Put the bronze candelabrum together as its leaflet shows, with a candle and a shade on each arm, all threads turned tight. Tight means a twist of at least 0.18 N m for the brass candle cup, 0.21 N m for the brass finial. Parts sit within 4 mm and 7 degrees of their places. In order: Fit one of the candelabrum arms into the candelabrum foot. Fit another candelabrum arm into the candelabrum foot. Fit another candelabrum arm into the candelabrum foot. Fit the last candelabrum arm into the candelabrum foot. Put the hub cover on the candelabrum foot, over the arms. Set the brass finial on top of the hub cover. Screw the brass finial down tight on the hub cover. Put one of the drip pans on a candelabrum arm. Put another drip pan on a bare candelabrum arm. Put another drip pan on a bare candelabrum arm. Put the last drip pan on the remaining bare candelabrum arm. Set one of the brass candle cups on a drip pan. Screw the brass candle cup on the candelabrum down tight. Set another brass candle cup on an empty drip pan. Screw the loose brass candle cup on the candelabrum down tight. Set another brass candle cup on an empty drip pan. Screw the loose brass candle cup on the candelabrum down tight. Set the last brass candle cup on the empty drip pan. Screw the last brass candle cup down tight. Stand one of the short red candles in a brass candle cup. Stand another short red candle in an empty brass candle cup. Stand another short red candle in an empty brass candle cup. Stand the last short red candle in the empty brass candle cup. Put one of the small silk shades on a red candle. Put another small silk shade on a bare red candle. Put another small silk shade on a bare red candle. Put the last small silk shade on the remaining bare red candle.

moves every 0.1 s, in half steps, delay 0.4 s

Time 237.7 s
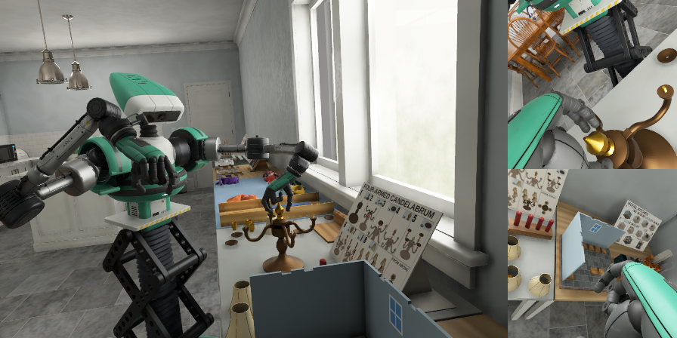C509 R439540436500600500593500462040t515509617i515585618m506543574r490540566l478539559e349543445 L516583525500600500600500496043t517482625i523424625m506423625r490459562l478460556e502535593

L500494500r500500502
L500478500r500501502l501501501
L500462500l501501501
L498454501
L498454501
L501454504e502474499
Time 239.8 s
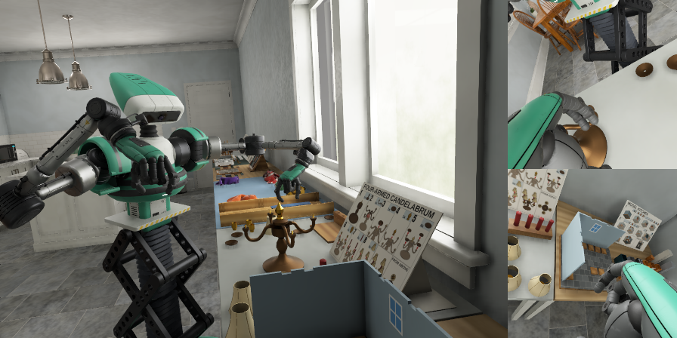C509 R439540436500600500593500462040t515509617i515585618m506543574r490540566l478539559e349543445 L531586572500600500593500538055t515488624i524418625m506418625r490460566l479461560e497536636

L524582573502476499500e485510524
L522580567500476500500t500502500i500497500m500498500e489510517
L519568554499478498500
L513556542499482498500
L509546528
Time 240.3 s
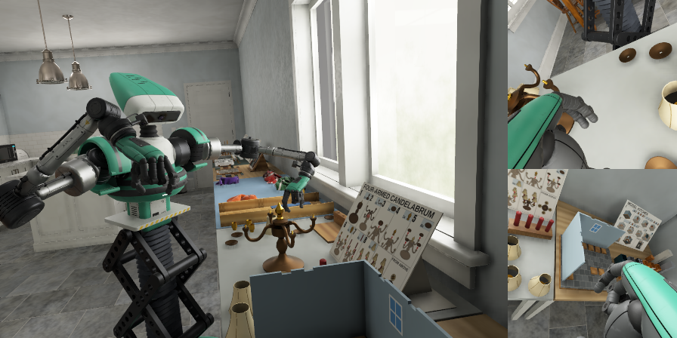C509 R439540436500600500593500462040t515509617i515585618m506543574r490540566l478539559e349543445 L537605593500600500582500557063t515492624i524414625m506414625r490460566l479461560e492540646

L505542518502496499500
L503536508
L501526502
L500512500
hold
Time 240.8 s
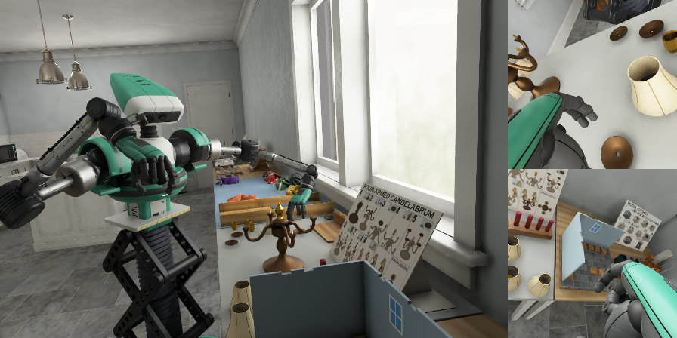C509 R439540436500600500593500462040t515509617i515585618m506543574r490540566l478539559e349543445 L541620604500600500574500567065t515493624i524413625m506413625r490460566l479461560e491543647

hold
hold
hold
L502514496
L504528495
L504532495
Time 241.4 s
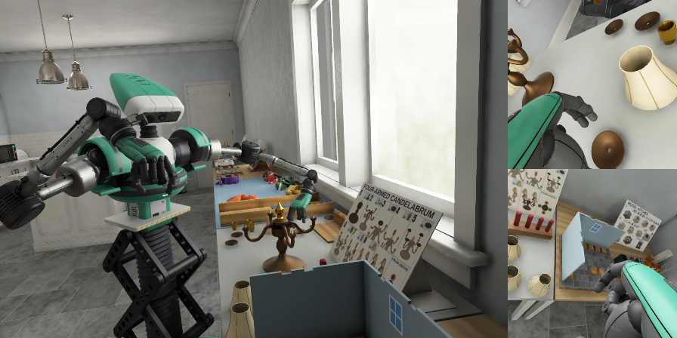C509 R439540436500600500593500462040t515509617i515585618m506543574r490540566l478539559e349543445 L541624604500600500574500567065t515493624i524413625m506413625r490460566l479461560e491544646

L503528498
L500524500
L500518500
hold
L500502500
hold
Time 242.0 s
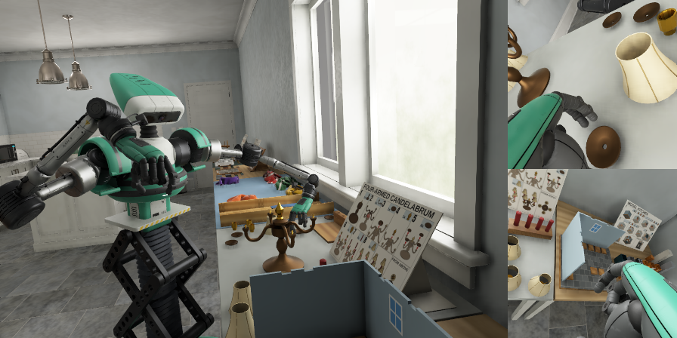C509 R439540436500600500593500462040t515509617i515585618m506543574r490540566l478539559e349543445 L542630603500600500574500567065t515493624i524413625m506413625r490460566l479461560e492548642

Lt500495500i500505500m500505500
hold
Li500505500m500505500
Lt500496500i500505500m500505500
Lt500496500i500505500m500505500
Lt500496500i500505500m500505500
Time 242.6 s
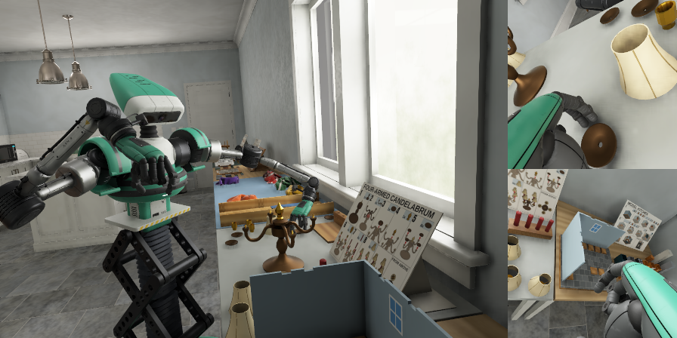C509 R439540436500600500593500462040t515509617i515585618m506543574r490540566l478539559e349543445 L542632603500600500574500567060t515491625i524415625m506416625r490460566l479461560e493548642

Lt500499500i500501500m501500500
Lt501493500i499502500m500502500r500499499l500500499
Lt501487499i499504500m500504499r500500497l500500497
Lt501485498i499507499m500506498l501500497
Lr500500497
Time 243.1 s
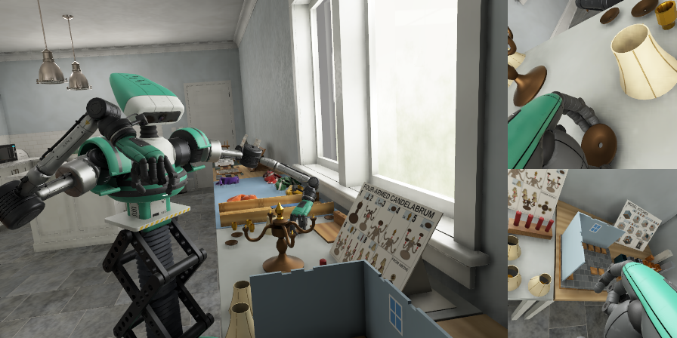C509 R439540436500600500593500462040t515509617i515585618m506543574r490540566l478539559e349543445 L542632603500600500574500567051t515488625i524421625m506422625r490460566l479461560e492548642

Lt501486498i500510499m500508499r500500497l501499497
Li500509499
Lt501485498r500500497l500500498
Lr499500497l500500498
L499490498
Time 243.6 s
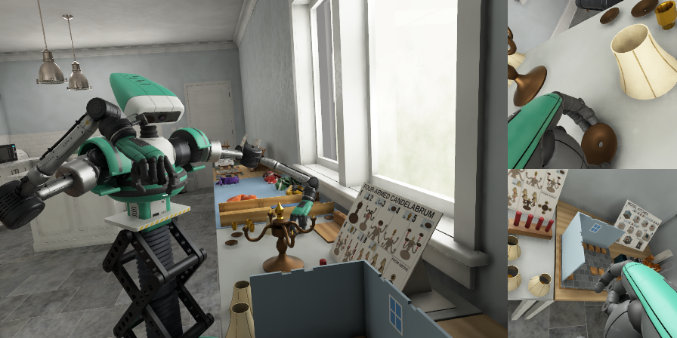C509 R439540436500600500593500462040t515509617i515585618m506543574r490540566l478539559e349543445 L542632603500600500574500567049t515485625i524421625m506422625r491460563l479461556e493548642

L499474498r500499498l500499498
L501460497
L500454493
L501458483498496501500r499499499l500499499
L502466477498488501500
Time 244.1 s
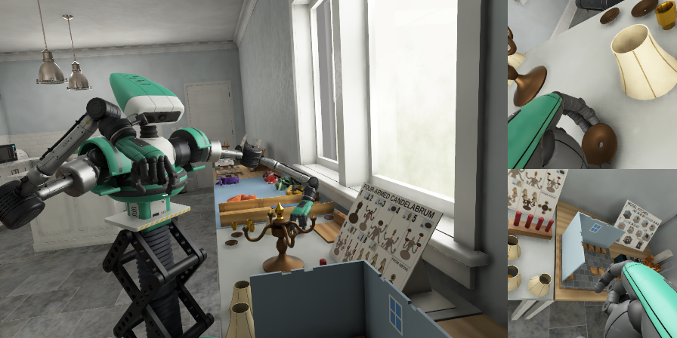C509 R439540436500600500593500462040t515509617i515585618m506543574r490540566l478539559e349543445 L542631603500600500574500567048t515485625i524422625m506423625r490460558l479460553e492548643

L505464463500480500500e499482506
L504456445500476500500r500499499e501482504
L505448427500470500500e501480502
L504442416500464500500
L507432409500460500500
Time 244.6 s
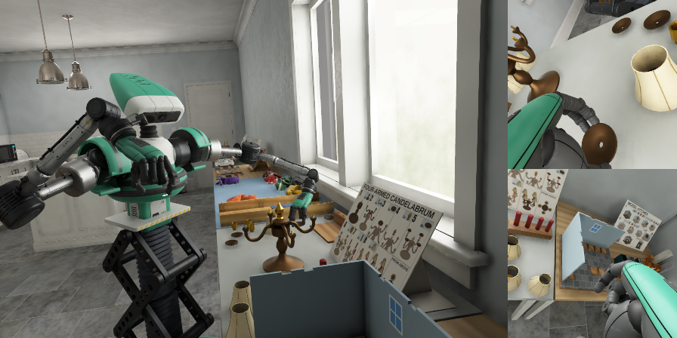C509 R439540436500600500593500462040t515509617i515585618m506543574r490540566l478539559e349543445 L542621599500600500570500571048t515485625i524422625m506423625r490459557l478459551e491544645

L506432407500460500500
L507432405500460500500
L507432405500460500500
L507432405500460500500
L508432406499458498500
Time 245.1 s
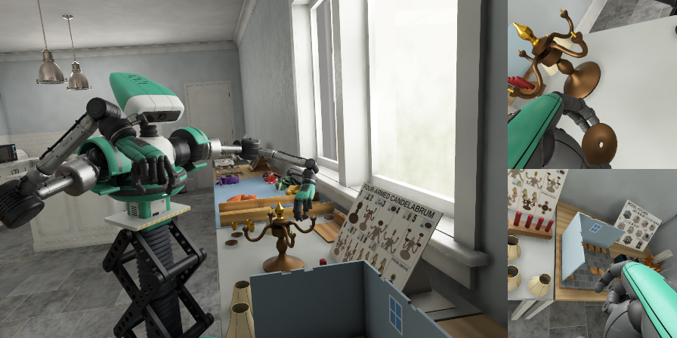C509 R439540436500600500593500462040t515509617i515585618m506543574r490540566l478539559e349543445 L544606579500600501546499589048t515485625i524422625m506423625r490458556l478459551e492539645

L505432406499458498500e519474466
L506432407500460500500
L505436413500464500500
L506446425500466500500
L504462440500472500500
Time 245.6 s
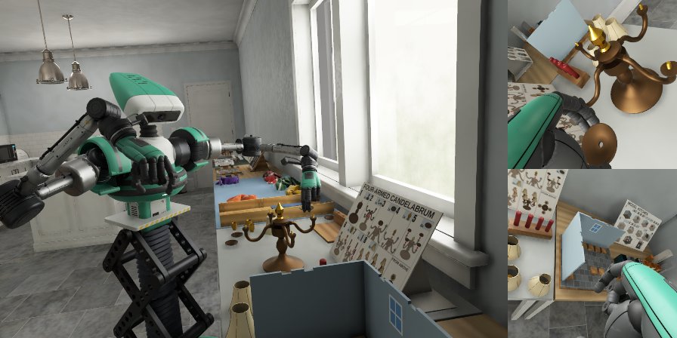C509 R439540436500600500593500462040t515509617i515585618m506543574r490540566l478539559e349543445 L546589554500600501511499599048t515485625i524422625m506423625r490458556l478459551e496535638

L503484457500480500500
L501504476500490500500
L501520490
L502522499
L501512502499500498500
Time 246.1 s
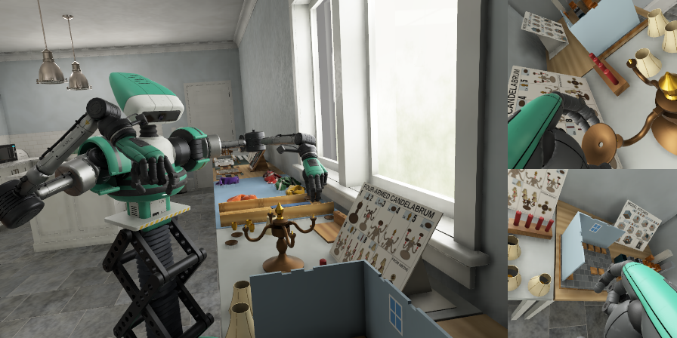C509 R439540436500600500593500462040t515509617i515585618m506543574r490540566l478539559e349543445 L547575535499600502482498598048t515485625i524422625m506423625r490458556l478459551e500530628

hold
hold
hold
hold
L497508499
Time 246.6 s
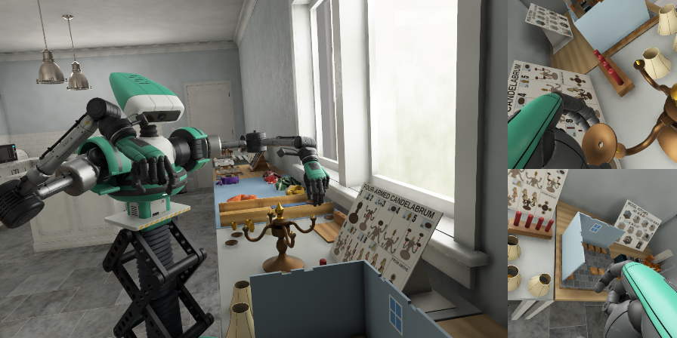C509 R439540436500600500593500462040t515509617i515585618m506543574r490540566l478539559e349543445 L548579533500600501479499598048t515485625i524422625m506423626r490458556l478459551e500531627

L496518501499500498500
L494524502498500497500
L495524503
L498522501t502485498i498508499m500508498r500499500e499500503
L500520500
L500516500
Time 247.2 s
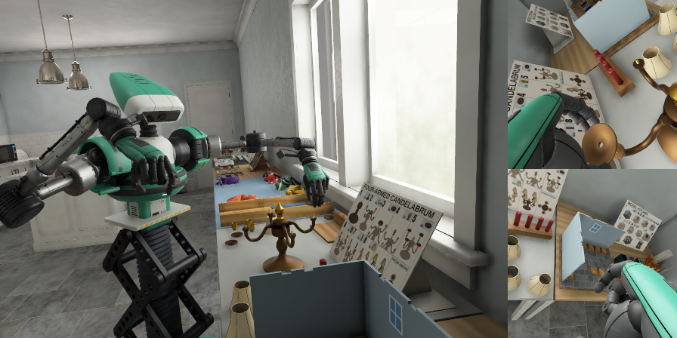C509 R439540436500600500593500462040t515509617i515585618m506543574r490540566l478539559e349543445 L547581532501600501479499598048t515485625i524422625m506423625r490458556l478459551e500532628

L498512501
L500506500
hold
hold
hold
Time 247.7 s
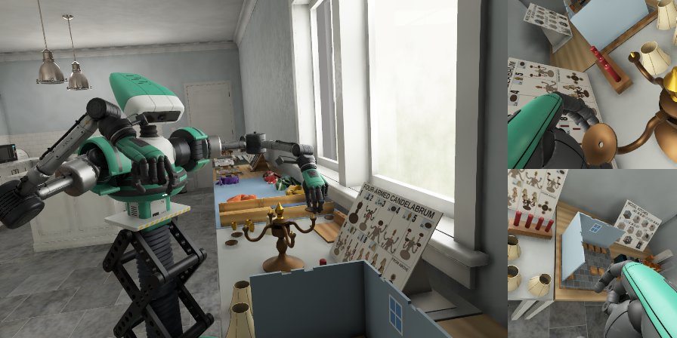C509 R439540436500600500593500462040t515509617i515585618m506543574r490540566l478539559e349543445 L547587533501600500479500598048t516486625i523422625m506423625r490457556l478459551e500533628

hold
L499500503
L499502503
hold
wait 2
L500502500t500485498i500508499
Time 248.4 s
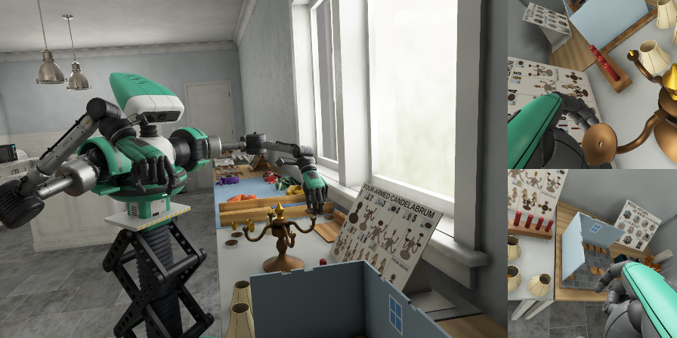C509 R439540436500600500593500462040t515509617i515585618m506543574r490540566l478539559e349543445 L547587533501600500479500598048t516486625i523422625m506423625r490457556l478459551e500533629

L502506499
L500508500
L500506500
hold
L500502500
hold
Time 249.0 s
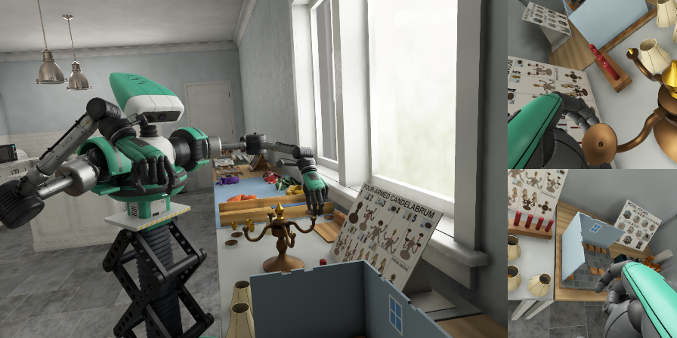C509 R439540436500600500593500462040t515509617i515585618m506543574r490540566l478539559e349543445 L547589533501600500479500598048t515486625i524422625m506423625r490457556l478459551e500534628

hold
L498502501
L498504501
L499508503
L500510500
L500508500
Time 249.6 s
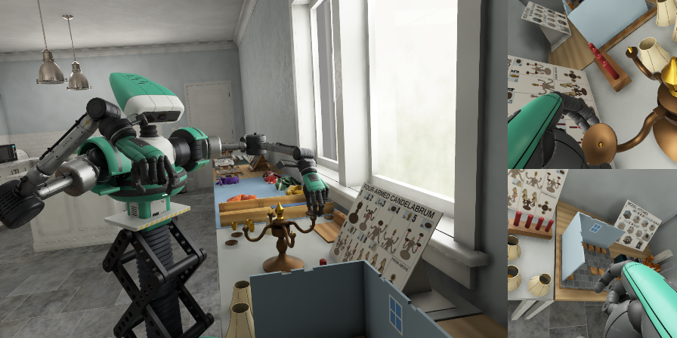C509 R439540436500600500593500462040t515509617i515585618m506543574r490540566l478539559e349543445 L547589533501600500479500598048t515486625i524422625m506423625r490457556l478459551e500534628

hold
hold
Lt500489498i499506499m500506498
Lt500496500i500502500m500502500
Lt500501500i500499500m500499500
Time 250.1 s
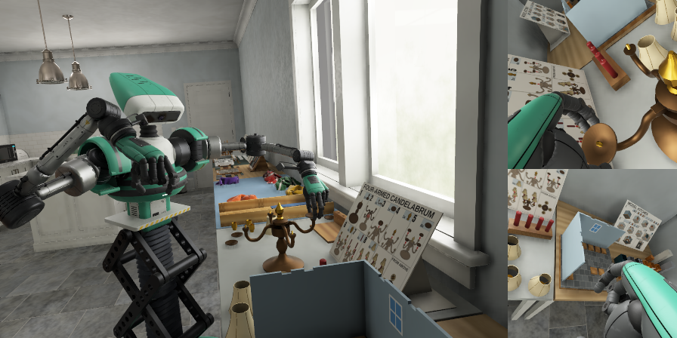C509 R439540436500600500593500462040t515509617i515585618m506543574r490540566l478539559e349543445 L547591533501600500479500598048t515486625i524422625m506423625r490457556l478459551e500535628

Li500498500m500498500
Lt500501500i500498500m500498500
Lt500502500i500497500m500498500
Lt500505500i500495500m500494500r500501501l500501501
Lt500506500i500493500m500492500r500502504l501502503
Lm500494500r500501503l500502505
Lt500502500i499498500r500501507
L500496500r500501505l500500502
L500482500r500501505l501500502
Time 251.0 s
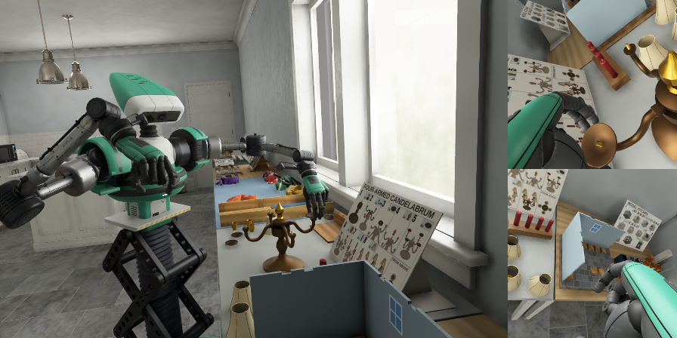C509 R439540436500600500593500462040t515509617i515585618m506543574r490540566l478539559e349543445 L547591533501600500479500598059t515491625i524416625m507417625r490458557l478459552e500535628

L500466500r500500502
L501456504l500500502
L501456509l500500502
L507462522500494500500
L512470537500488500500
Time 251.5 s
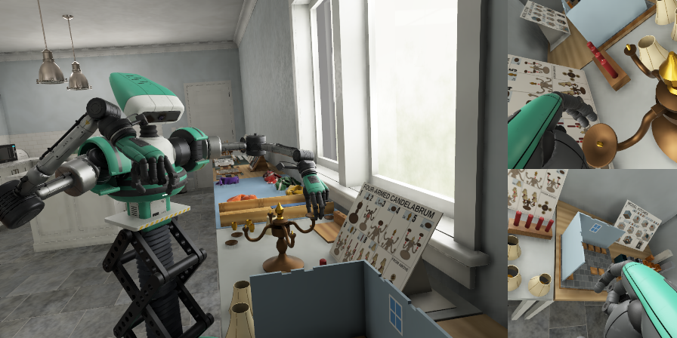C509 R439540436500600500593500462040t515509617i515585618m506543574r490540566l478539559e349543445 L547589533502600500479500598066t515494625i523413625m507413625r490460565l479461557e500534628

L518478560500480500500
L523478578500476500500e477486556
L529480596500474500500
L532484603500476500500
L533496608501476502500
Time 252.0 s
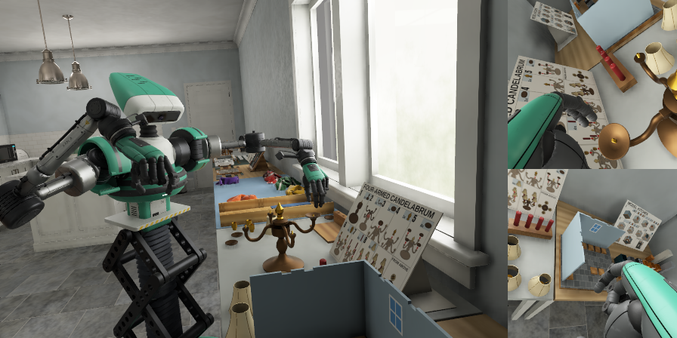C509 R439540436500600500593500462040t515509617i515585618m506543574r490540566l478539559e349543445 L549580539502600500473500596066t515494625i523413625m507413625r490460566l479461559e498531635

L533506605501476502500
L530516593500474500500
L525524582500470500500
L522530574500468500500
L522536574501466502500
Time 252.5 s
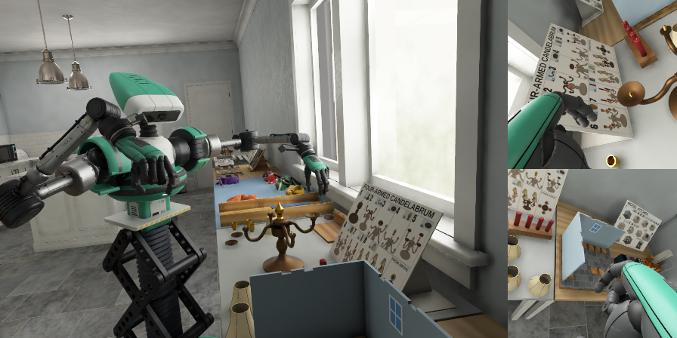C509 R439540436500600500593500462040t515509617i515585618m506543574r490540566l478539559e349543445 L556576564501600500452500588066t515494625i523413625m507413625r490460566l479461559e489531650

L525544582501468502500
L529550591500468500500
L529554596500468500500
L530552597500468500500
L529552596500468500500
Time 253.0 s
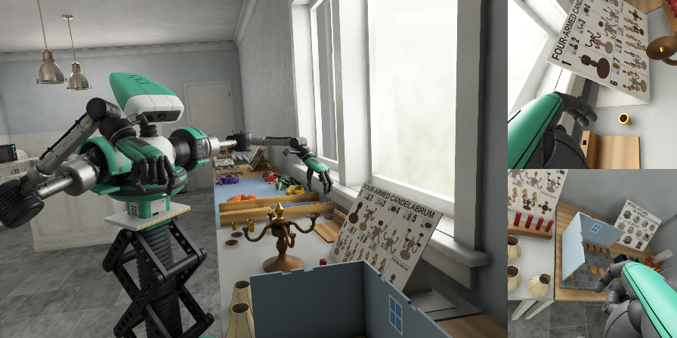C509 R439540436500600500593500462040t515509617i515585618m506543574r490540566l478539559e349543445 L563584585500600500430500571066t515494625i523413625m507413625r490460566l479461559e482532659

L529552596502468499500
L529552596502470499500
L529552596500470500500
L529552596500468500500
L529550591500470500500
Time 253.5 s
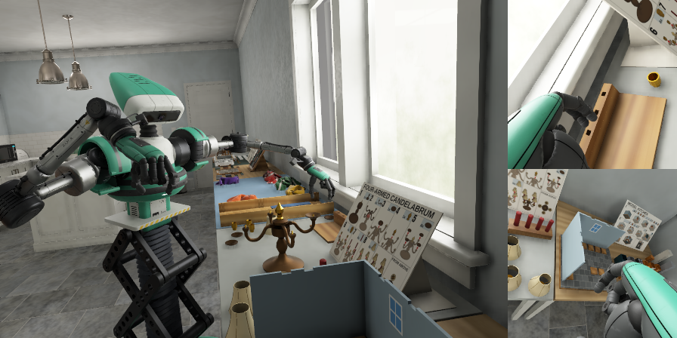C509 R439540436500600500593500462040t515509617i515585618m506543574r490540566l478539559e349543445 L570598610500600500412500548066t515494625i523413625m507413625r490460566l479461559e477533663

L523540576501472497500
L518532557501476497500
L512530540502484499500
L509532528
L505532516
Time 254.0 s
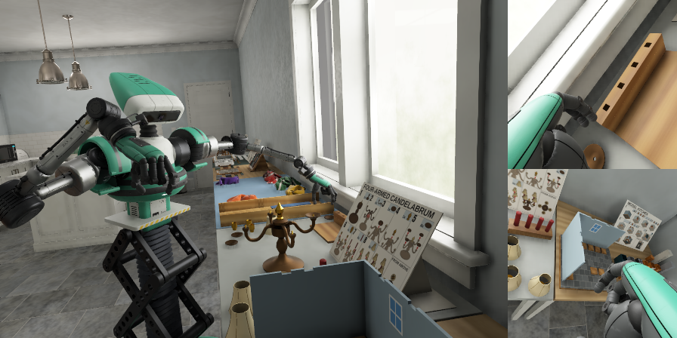C509 R439540436500600500593500462040t515509617i515585618m506543574r490540566l478539559e349543445 L578611634499600500403500523066t515494625i523413625m507413625r490460566l479461559e478535662

L503530508500500500500
L501516502
hold
hold
hold
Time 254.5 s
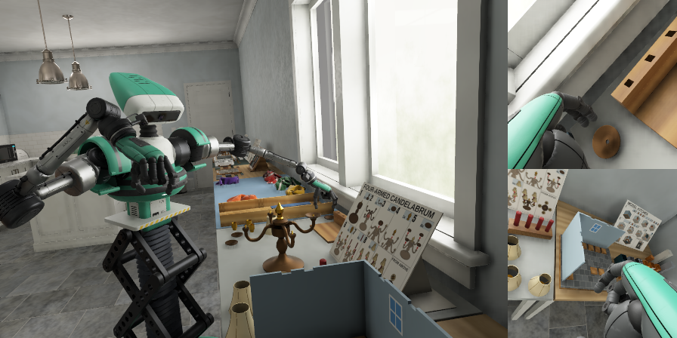C509 R439540436500600500593500462040t515509617i515585618m506543574r490540566l478539559e349543445 L580620643500600500401500513066t515494625i523413625m507413625r490460566l479461559e481537660

L500500500
L508504502
L522510505
L531512504
L527510504
L517508503
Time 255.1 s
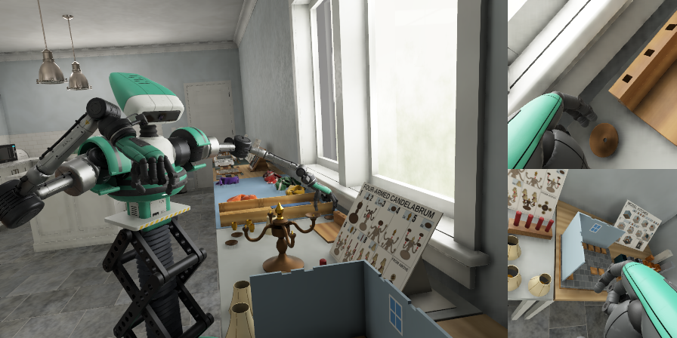C509 R439540436500600500593500462040t515509617i515585618m506543574r490540566l478539559e349543445 L581621643500600500401500513066t515494625i523413625m507413625r490460566l479461559e481538659

hold
hold
hold
hold
L501514502
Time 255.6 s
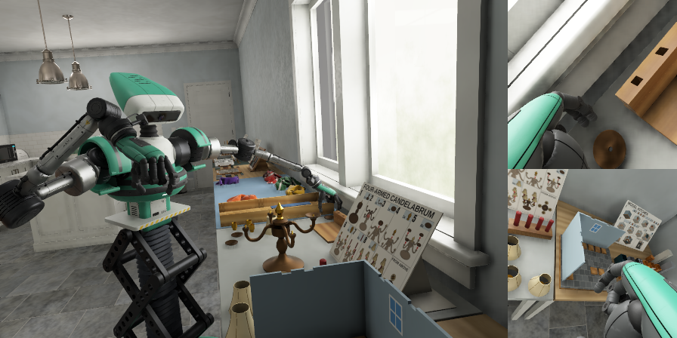C509 R439540436500600500593500462040t515509617i515585618m506543574r490540566l478539559e349543445 L586624644500600500401500513066t515494625i523413625m507413625r490460566l479461559e486541654

L501528502
L498532501
L500526500
L501522502
L500518500
hold
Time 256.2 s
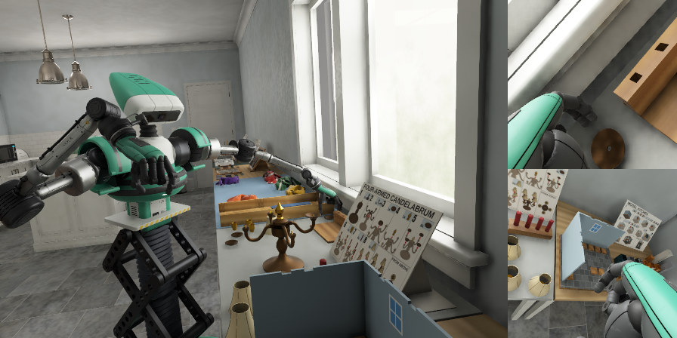C509 R439540436500600500593500462040t515509617i515585618m506543574r490540566l478539559e349543445 L586628644500600500401500513066t515494625i523413625m507413625r490460566l479461559e487543652

L500502500
L500500500
Lt500496500i500505500m500505500
hold
Lt500496500i500505500m500505500
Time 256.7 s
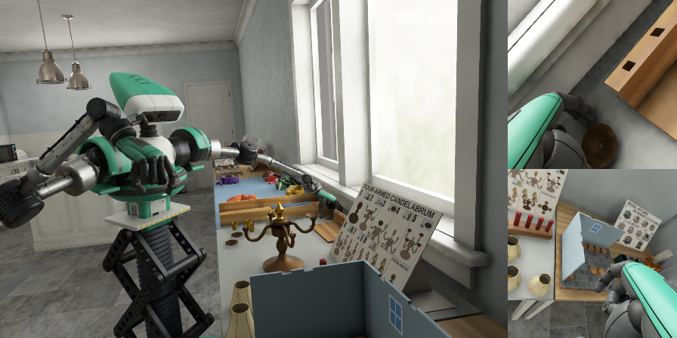C509 R439540436500600500593500462040t515509617i515585618m506543574r490540566l478539559e349543445 L586632644500600500401500513066t515494625i523413625m507413625r490460566l479461559e487546650

Lt500496500i500505500m500505500
Lt500496500i500505500m500505500
Lt500496500i500505500m500505500
Lt500501500i501500500m500505500
Lt500498500i500501500m500501500
Lt501492499i500503499m500502499r500500499l500500499
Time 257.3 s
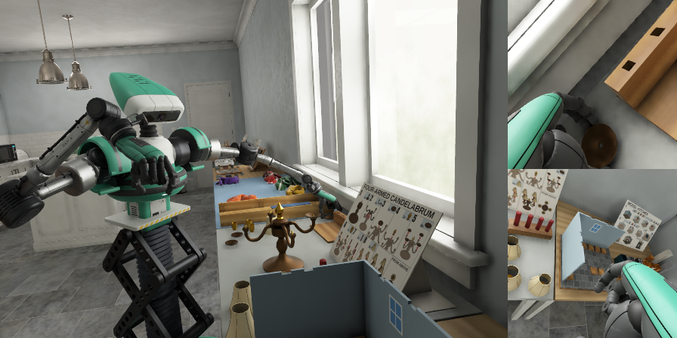C509 R439540436500600500593500462040t515509617i515585618m506543574r490540566l478539559e349543445 L586632644500600500401500513054t515489625i523420625m506420625r490460566l479461559e487546650

Lt501485498i499506499m500505498r500500497l501500497
Lt501485498i499507499m500506498
Lt500485498i499509499m500509498r500500497l501499497
Lr500500497
Ll500500498
Lr500500497l500500498
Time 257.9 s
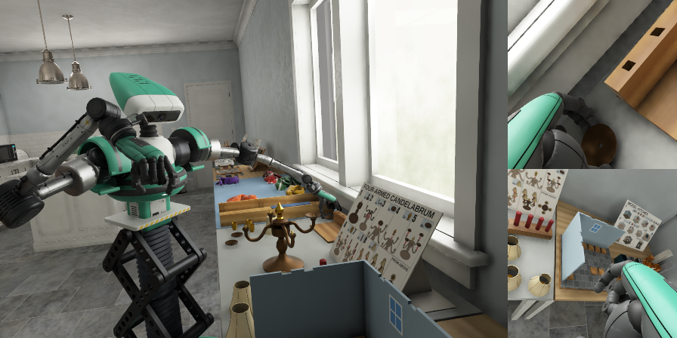C509 R439540436500600500593500462040t515509617i515585618m506543574r490540566l478539559e349543445 L586632644500600500401500513049t515486624i524422625m506422625r490460563l479461557e487546650

L497490499
L493474497r500499497l500499498
L483462497
L471462493
L473472491r499499499l500499499
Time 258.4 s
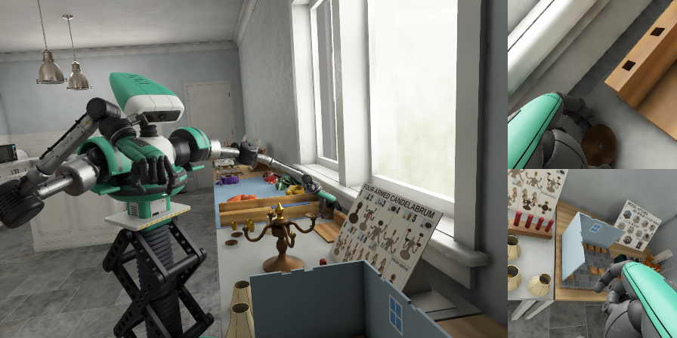C509 R439540436500600500593500462040t515509617i515585618m506543574r490540566l478539559e349543445 L586632644500600500401500513049t515487624i524423625m507423625r490460559l479460553e487545651

L484486494
hold
Lt501485498r500499499
hold
hold
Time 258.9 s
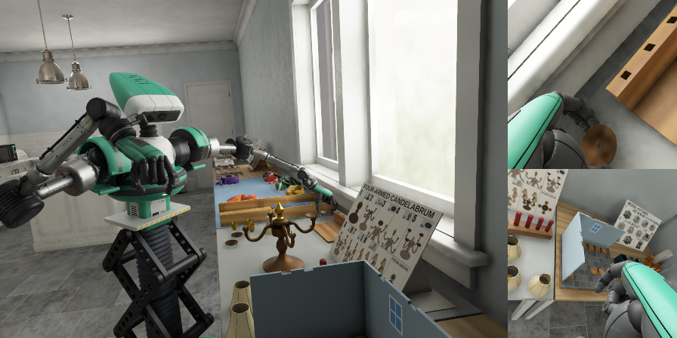C509 R439540436500600500593500462040t515509617i515585618m506543574r490540566l478539559e349543445 L581624643500600500401500513049t515487624i524423625m507423625r490458557l478459551e482539658

L500496500
R498488501e498490501 L500488500e498494501
R498472501499500498500e497474502 L503470501e494484502
R498454501e502464503 L501454502499500498500e491476504
R498446501e508458502 L500444500e489470505
R498448501e508458502 L498450501e492468503
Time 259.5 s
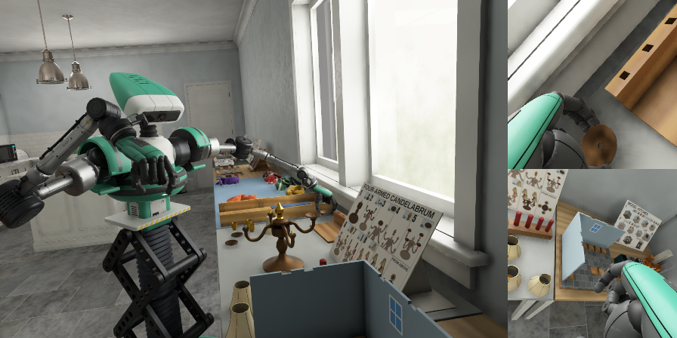C509 R439540436500600500593500462040t515509617i515585618m506543574r490540566l478539559e349542445 L581624642500600500401500513049t515487624i524423625m507423625r490458556l478458551e482539658

R500460500e502462503 L499460498e494472499
R502462499e502460503 L499460498e494472499
R502460499e501458504 L500460500e494472499
R502466499e498460504 L500464500e495478496
R502480499e493468504 L498480501503500501500e496490493
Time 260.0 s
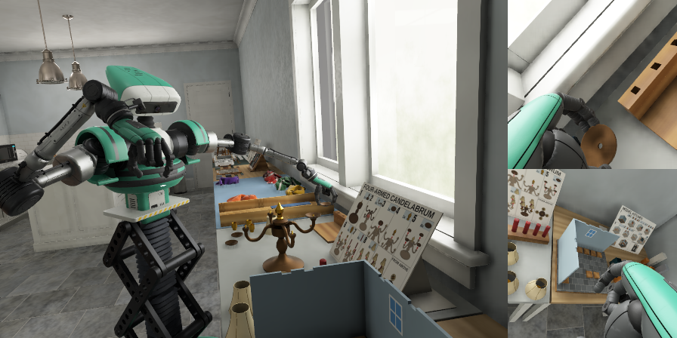C509 R438528437501600500593499462040t515509617i515585618m506543574r490540566l478539559e350532445 L581612643501600499401501513049t515487624i524423625m507423625r490458556l478458551e480532659

Le497502495
R500502500501500502500
R500502500
hold
hold
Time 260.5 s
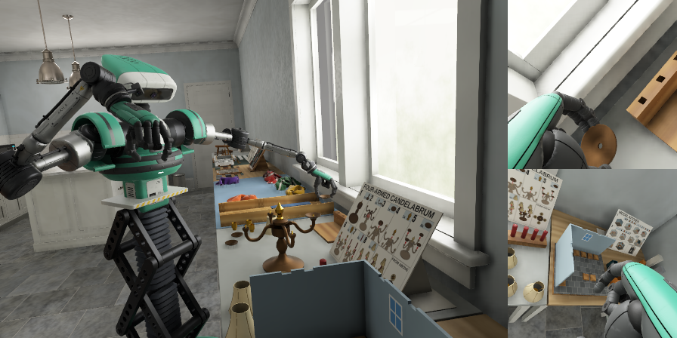C509 R439520436501600500593499462040t515509617i515585618m506543574r490540566l478539559e349523447 L581604643500600500401500513049t515487624i524423625m507423625r490458556l478458551e479527658

L488492486500506500500
L473486470500512500500
L458480451498520501500
L446474440498526501500
L437470426498530501500
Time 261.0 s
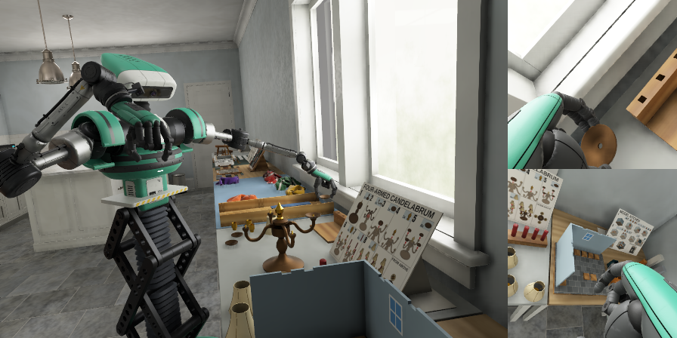C509 R439520436500600500593500462040t515509617i515585618m506543574r490540566l478539559e350524446 L581605642500600501401500513049t515487624i524423625m507423625r490458556l478458551e478527659

L431470421498532501500
L429470417498534501500
L429468417498534501500
L429468417498534501500
L431468416498534501500
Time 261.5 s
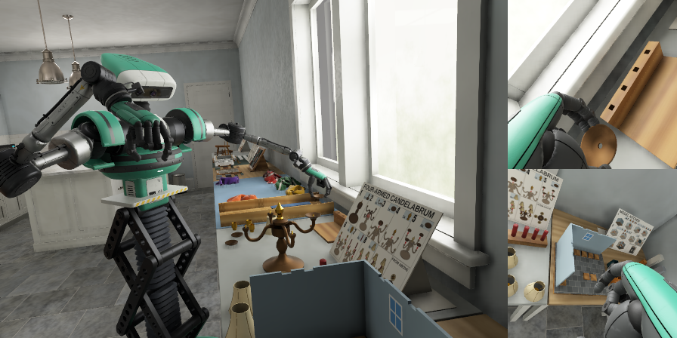C509 R439520436500600500593500462040t515509617i515585618m506543574r490540566l478539559e350524446 L569599627500600500406500534049t515487624i524423625m507423625r490458556l478458551e473517666

L431468416498534501500
L430466415498534501500
L430466415498534501500
L429468417499534503500
L432468418499534503500
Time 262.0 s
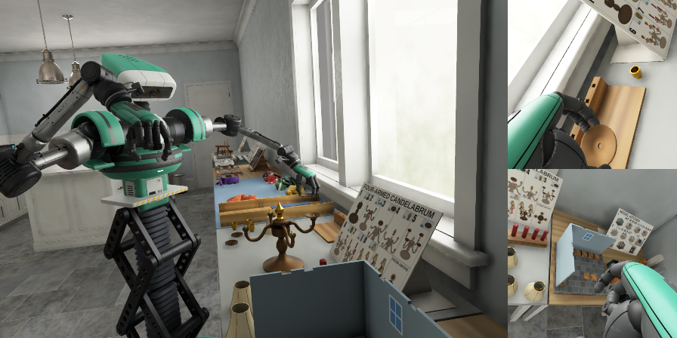C509 R439520436500600500593500462040t515509617i515585618m506543574r490540566l478539559e350524446 L551591606500600500420500560049t515487624i524423625m507423625r490458556l478458551e470509669

L432468418498534501500
L431468416498534501500
L429470417500534500500
L432470418500534500500
L435470423498532501500
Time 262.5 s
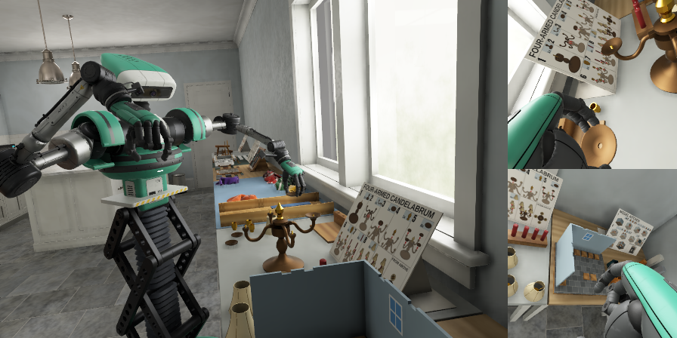C509 R439520436500600500593500462040t515509617i515585618m506543574r490540566l478539559e350524446 L533583584500600500442500581049t515487624i524423625m507423625r490458556l478458551e470510668

L446474435498530501500
L457482449498526501500
L468496461501516502500
L477510472501508502500e513516484
L486520485e506508494
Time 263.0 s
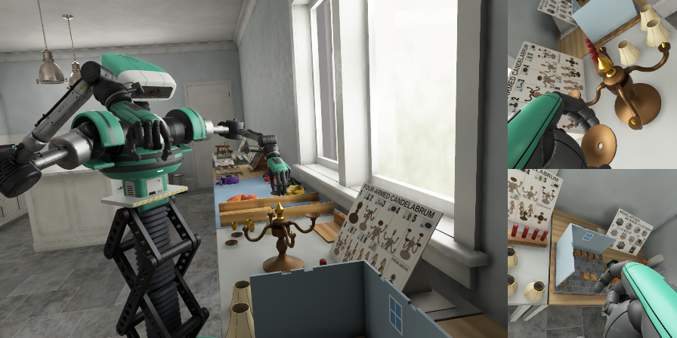C509 R439520436500600500593500462040t515509617i515585618m506543574r490540566l478539559e350524446 L515575564499600500469500595049t515487624i524423625m507423625r490458556l478458551e476519663

L495522496
L497518499498500501500
hold
hold
hold
